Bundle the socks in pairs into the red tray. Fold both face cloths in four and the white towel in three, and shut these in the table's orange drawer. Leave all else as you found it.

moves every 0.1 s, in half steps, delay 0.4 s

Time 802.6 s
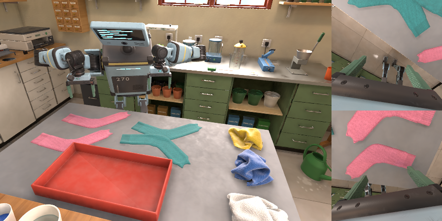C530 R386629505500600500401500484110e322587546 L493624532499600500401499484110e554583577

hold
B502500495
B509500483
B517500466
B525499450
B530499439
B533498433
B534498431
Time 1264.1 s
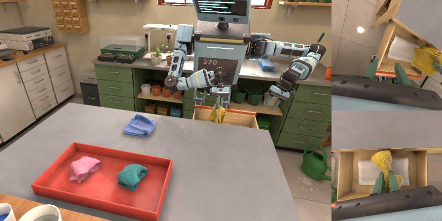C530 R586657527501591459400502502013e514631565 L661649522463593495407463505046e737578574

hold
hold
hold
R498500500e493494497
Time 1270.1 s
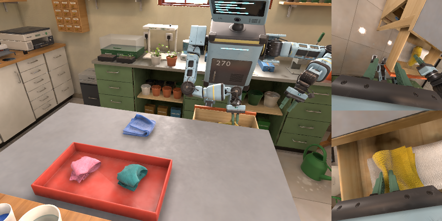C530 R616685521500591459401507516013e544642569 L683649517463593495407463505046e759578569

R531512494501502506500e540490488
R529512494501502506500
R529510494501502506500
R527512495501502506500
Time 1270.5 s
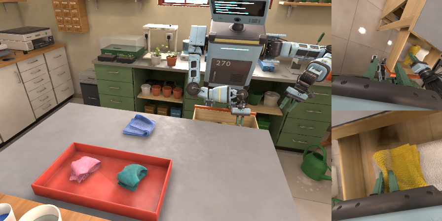C530 R624689520497591459401503516013e553642568 L683649517463593495407463505046e759578569

R524510495501502506500
R520508498
R512502500500500502500
hold
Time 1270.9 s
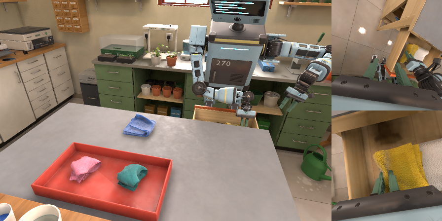C530 R630691519492591460402499517013e562640566 L683649517463593495407463505046e759578569

R500500500
hold
hold
hold
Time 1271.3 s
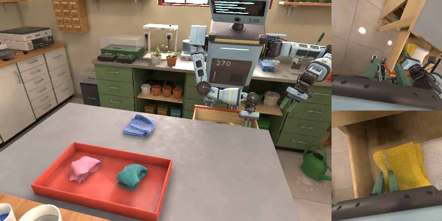C530 R634693518489591461402496518013e568639566 L683649517463593495407463505046e759578569

R500498500500500502508
R502498500500500502511
R502496500500500500500
R500496500500500500510
R500494498
R500490498500500500506
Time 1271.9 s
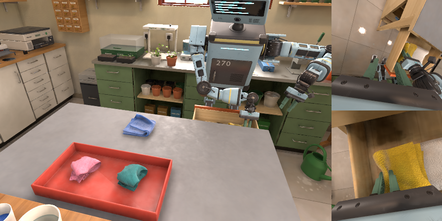C530 R634693518488591461402495518021e569639566 L683649517463593495407463505046e759578569

R500480500500500498500
R498468500499500496504
R498456498501498496500
R495448497503498495503
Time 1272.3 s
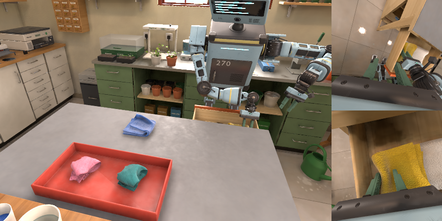C530 R634692518488591461402495518034e569639565 L683649517463593495407463505046e759578569

R491442498503500495500e484486483
R487438496504500497500e484484479
R480434494504500497500e484484479
R477436494506500497500
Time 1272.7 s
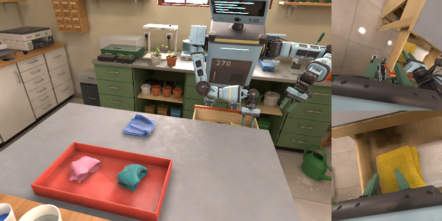C530 R634685518490592461402497517044e567638564 L683649517463593495407463505046e759578569

R483458495
R493486497502500500503
R500500500500500502500
hold
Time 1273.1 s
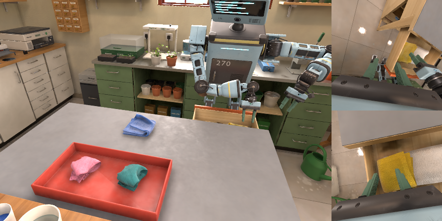C530 R632672517493593463401500517047e563635560 L683649517463593495407463505046e759578569

hold
hold
hold
R485478495502500500500
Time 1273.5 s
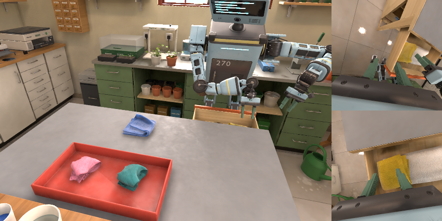C530 R629667516494594465401500517050e562634559 L683649517463593495407463505046e759578569

R470458492
R455454488502500498500
R449462489504500499503
R437466488
R428466485502500502500e436476484
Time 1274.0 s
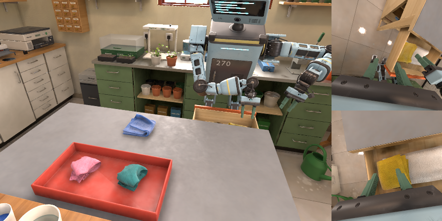C530 R628665516494594466401499517050e562634559 L683649517463593495407463505046e759578569

R417468483e413454472
R409470485503502504500e401438470
R401474484e394430478
R397474483503500504500e390422489
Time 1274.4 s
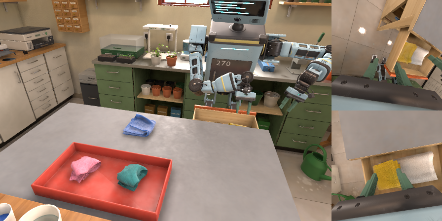C530 R618656514494594467401500517053e554632557 L683649517463593495407463505046e759578569

R395478484503500504503e392422500
R393480482503502504500e403440517
R391484482e417464532
R391486482501502504500e424476541
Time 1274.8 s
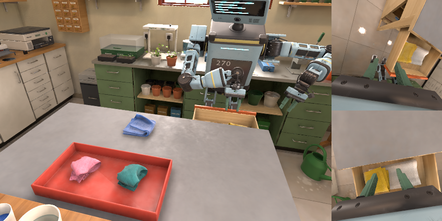C530 R595649509492595469402498518053e527616551 L683649517463593495407463505046e759578569

R393490484501502504500e433478542
R399494483501502504500e441480542
R401498484501502504500e447482543
R401500484501502504500
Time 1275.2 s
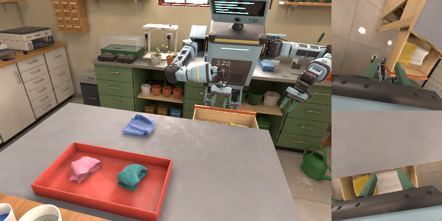C530 R572645506490595470402496519056e508606557 L683649517463593495407463505046e759578569

R399502485501502504500
R395502486501502504503
R393504486499502504500
R393504486499502506500
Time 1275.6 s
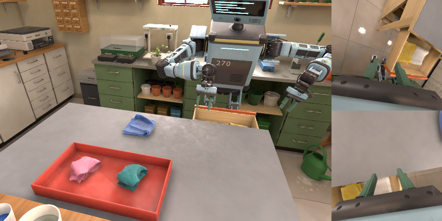C530 R553644503487595471402493520056e499603564 L683649517463593495407463505046e759578569

R393504484499502506500e470480536
R395504484499502504500e474478534
R400504487499502504500
R402504488499502506500
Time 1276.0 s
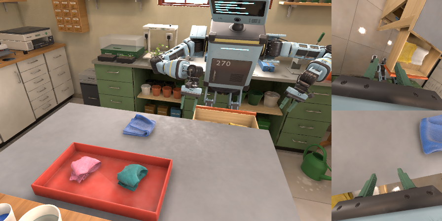C530 R530645500485594471403490521059e489600574 L683649517463593495407463505046e759578569

R406504490499502506500
R414504488499502504500
R422504488498502502500
R433502491499502504500
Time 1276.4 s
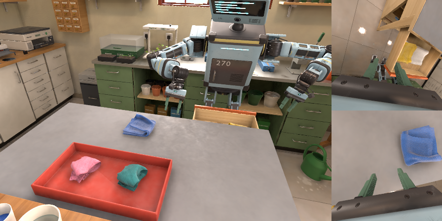C530 R508645496481594471403487522059e484596581 L683649517463593495407463505046e759578569

R460500495
hold
hold
hold
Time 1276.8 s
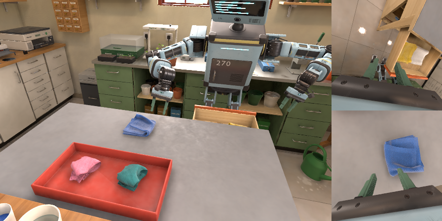C530 R489646494477593471404484524059e482595584 L683649517463593495407463505046e759578569

R495516485500502500496
R488534470500502502492
R487544464500502502500
R485540466500502502500
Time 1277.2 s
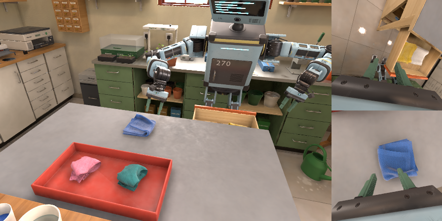C530 R484646493476592471404483524059e482595585 L683649517463593495407463505046e759578569

R489536474
R492532481e513506481
R494528489
R494522491498502500500
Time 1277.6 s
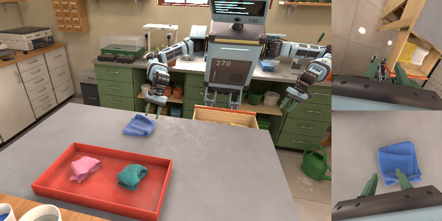C530 R482652488475592471405482525051e485598580 L683649517463593495407463505046e759578569

R497522493
R497520494500500500500
R499518494
R499514494
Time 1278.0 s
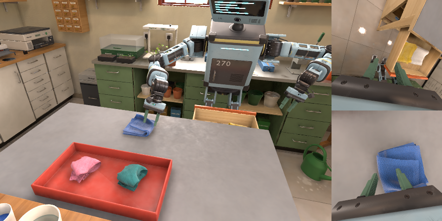C530 R480659484474592472405481526051e488600576 L683649517463593495407463505046e759578569

R500510498
hold
R498500500
hold
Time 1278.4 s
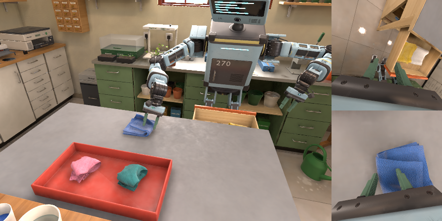C530 R479664483474592471405481526051e489601574 L683649517463593495407463505046e759578569

hold
hold
R500504500
R500508500
hold
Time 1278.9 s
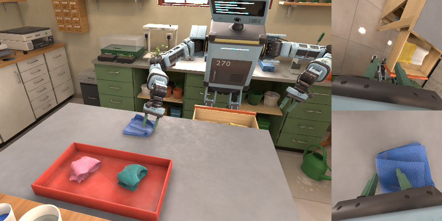C530 R479665482474592471405481526051e490602574 L683649517463593495407463505046e759578569

hold
hold
R500504500
R500508500
R500508500
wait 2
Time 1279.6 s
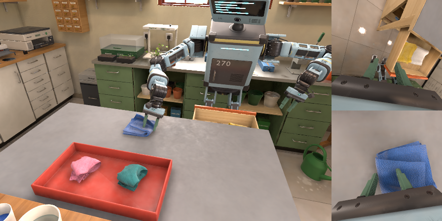C530 R479666482474592471405481526051e490602574 L683649517463593495407463505046e759578569

hold
R500504500500500500490
R500504500500500500490
hold
R500504500
R500504500500500500492
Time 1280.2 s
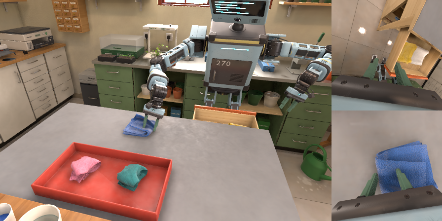C530 R479666482474592471405481526051e490603574 L683649517463593495407463505046e759578569

hold
hold
hold
R502506500502500498490
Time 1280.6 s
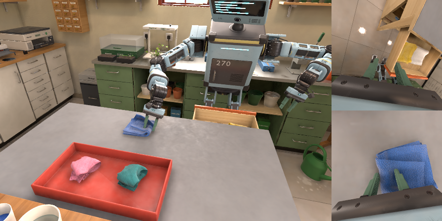C530 R479666482474592471405481526041e490603574 L683649517463593495407463505046e759578569

hold
hold
hold
R502506500500500500490
hold
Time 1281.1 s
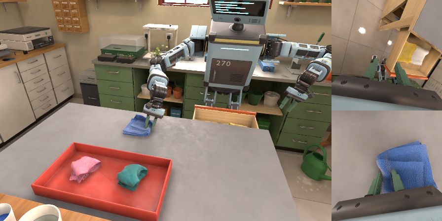C530 R479666482473592471405481527026e490603574 L683649517463593495407463505046e759578569

hold
R504508499
R504508499500498498491
hold
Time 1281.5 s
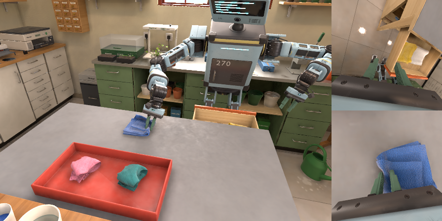C530 R478666482473592471406481527018e490603574 L683649517463593495407463505046e759578569

hold
hold
R504508499502500498493
hold
R504508499502500498494
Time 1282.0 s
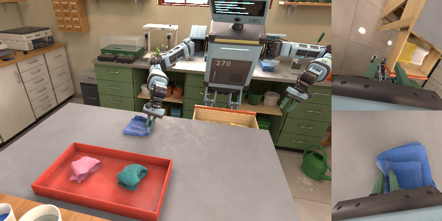C530 R478666482473592471405481526014e490603574 L683649517463593495407463505046e759578569

R504508499500500498494
R504508499500500498494
hold
hold
R504500499502498498500
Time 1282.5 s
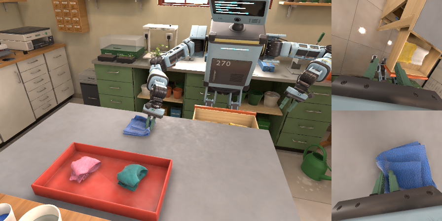C530 R478666482473592471406481527013e490603574 L683649517463593495407463505046e759578569

R504492501501496496500
R502484502499496494500
R500476500
R498470500499498496500
R500468500499498494500
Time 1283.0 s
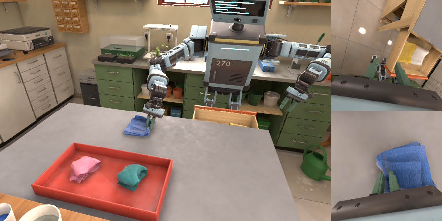C530 R479666482474592471405482526013e490603574 L683649517463593495407463505046e759578569

R501462504498498492500
R503454506498498492500
R503446507498498492500
R505440507498498490500e486472511
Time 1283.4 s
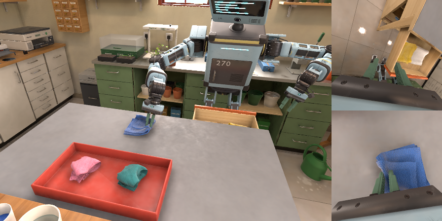C530 R479660483478593470404485524013e489601575 L683649517463593495407463505046e759578569

R506438511498498492500
R511440512498498492500
R511450514499498494500
R515452515499498494500
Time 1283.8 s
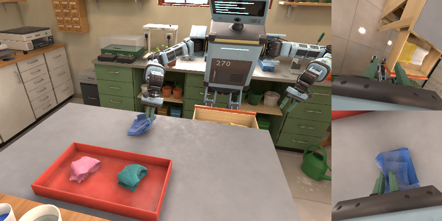C530 R479650484484593469403491523013e486598578 L683649517463593495407463505046e759578569

R526456519
R539460521499500496500
R550462525499500496500
R556464528
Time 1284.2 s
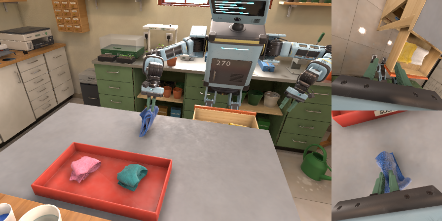C530 R481638486489594467403496522013e483592581 L683649517463593495407463505046e759578569

R561470529501500496500
R563476529
R560486527e495492507
R558492525
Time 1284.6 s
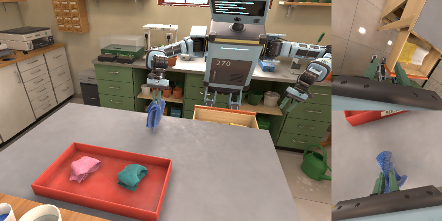C530 R490629491491594466402499522013e481590584 L683649517463593495407463505046e759578569

R556496524
R557498524
R557500524
R556500524
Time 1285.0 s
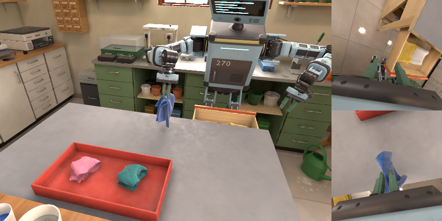C530 R505624498492594467403500522013e480588586 L683649517463593495407463505046e759578569

R549500521
R540498517
R522498510
R509500502
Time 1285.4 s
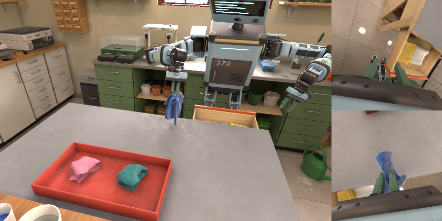C530 R517624503492594467402500522013e481589584 L683649517463593495407463505046e759578569

hold
R500500500
hold
hold
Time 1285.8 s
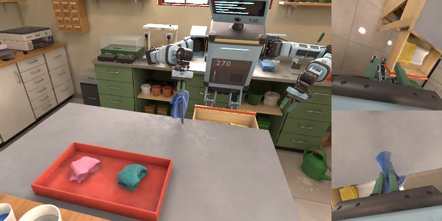C530 R522624505493594467402500522013e481590583 L683649517463593495407463505046e759578569

hold
hold
hold
hold
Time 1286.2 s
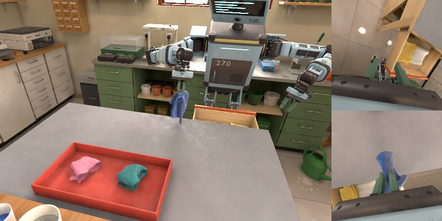C530 R523624505493594467402500522013e481590583 L683649517463593495407463505046e759578569

hold
hold
hold
hold
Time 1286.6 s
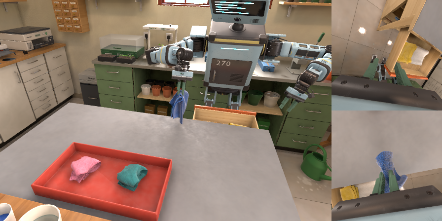C530 R522624505493594467402500522013e481590583 L683649517463593495407463505046e759578569

hold
hold
hold
hold
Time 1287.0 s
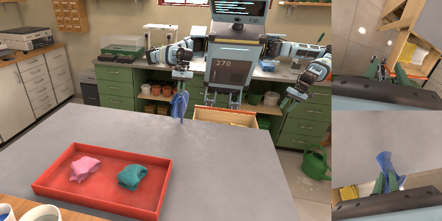C530 R522624505493594467402500522013e481590583 L683649517463593495407463505046e759578569

hold
hold
hold
hold
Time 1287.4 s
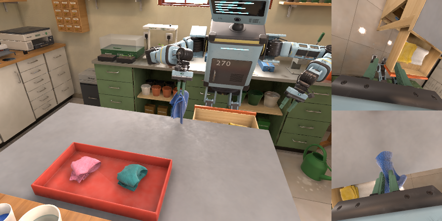C530 R522624505493594467402500522013e481590583 L683649517463593495407463505046e759578569

hold
hold
hold
hold
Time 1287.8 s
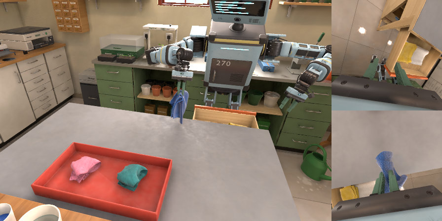C530 R522624505493594467402500522013e481590583 L683649517463593495407463505046e759578569

hold
hold
hold
hold
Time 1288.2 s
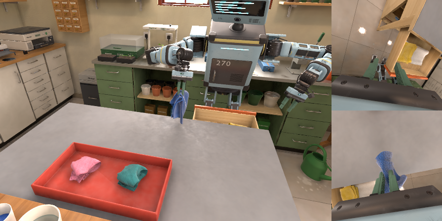C530 R522624505493594467402500522013e481590583 L683649517463593495407463505046e759578569

hold
R521502514500500498500
R543506530499498496500
R557508540501498496500
R561508543503500493500
R564508545503500493500
R561510543503498493500e506504491
R557510542501498494500
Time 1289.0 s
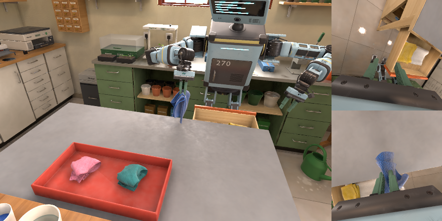C530 R527624508494594467402501522013e481591583 L683649517463593495407463505046e759578569

R553512541
R546520540501500496500
R542528537501500494500
R538536538499500494500
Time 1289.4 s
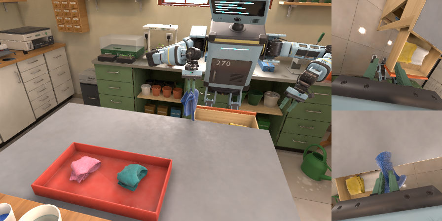C530 R540626518498595468402505521013e483592581 L683649517463593495407463505046e759578569

R535542536
R532546530499498496500
R527548523
R519548515500500498500
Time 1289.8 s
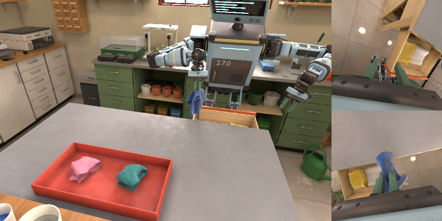C530 R550630526501595468403508521013e484596580 L683649517463593495407463505046e759578569

R513548506
R510548500498500498500
R508548498496500499500e504520509
R506544499496500501500e503516507
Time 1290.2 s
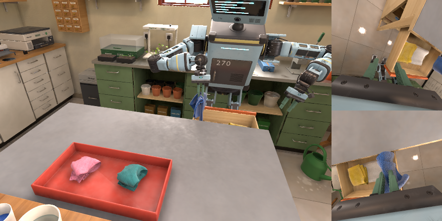C530 R557640533503595468403510520012e486602581 L683649517463593495407463505046e759578569

R504538501496500501500
R502522502
hold
hold
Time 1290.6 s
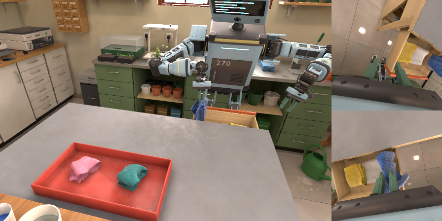C530 R560652534503594466403511520012e488609583 L683649517463593495407463505046e759578569

hold
hold
hold
hold
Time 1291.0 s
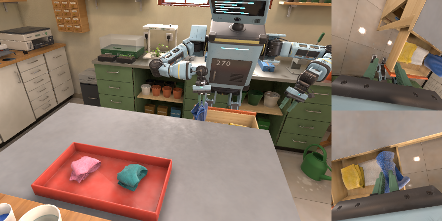C530 R560656534503593465403510520012e488610584 L683649517463593495407463505046e759578569

hold
hold
hold
hold
